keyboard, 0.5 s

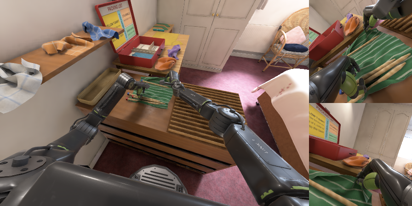R 95 480 649, -29 70 65, 24 -60 76, 0, tips 14 42 125, 21 51 126, 4 49 126, -12 47 122, -27 49 109. L -84 511 500, 5 100 0, -30 1 -95, 11, tips 17 -28 106, 18 -65 108, 7 -43 74, -10 -40 66, -21 -39 60. Base. Head 12 50. Camera 1233, 0 77 64, 100 0 0

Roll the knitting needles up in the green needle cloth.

L> a26 f10 s25 q4
